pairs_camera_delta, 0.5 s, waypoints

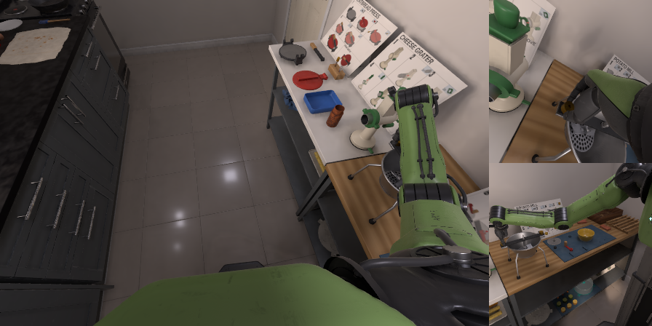R 546 -78 706, 0 53 85, 100 -3 2, 11, tips 12 29 125, 17 63 126, 7 45 69, -11 42 62. Base. Camera 1633, 0 -53 -85

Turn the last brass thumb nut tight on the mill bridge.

position x=+0 y=+0 z=+0 rotation rx=+0.0 ry=+0.0 rz=+0.1 grip=+7 thumb thumb_x=+2 thumb_y=-5 thumb_z=-1 index index_x=+0 index_y=+5 index_z=-1 middle middle_x=+0 middle_y=+0 middle_z=-1 ring ring_x=+0 ring_y=+0 ring_z=+0 | base forward=+0 left=+0 turn_left=+0.0
